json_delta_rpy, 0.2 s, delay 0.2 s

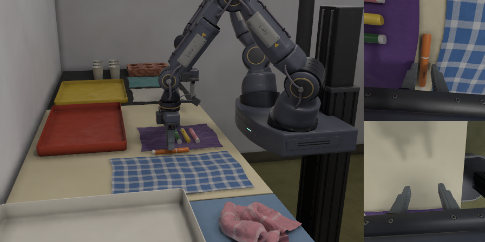R 340 -284 88, 0 0 -100, -100 3 0, 52. L 466 95 32, 0 0 -100, 1 100 0, 25. Base. Camera 676 1340 528, -19 -93 -31, -98 20 0

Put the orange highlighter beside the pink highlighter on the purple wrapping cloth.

{"left": {"position": {"x": -0.2, "y": 0.0, "z": -0.5}}}
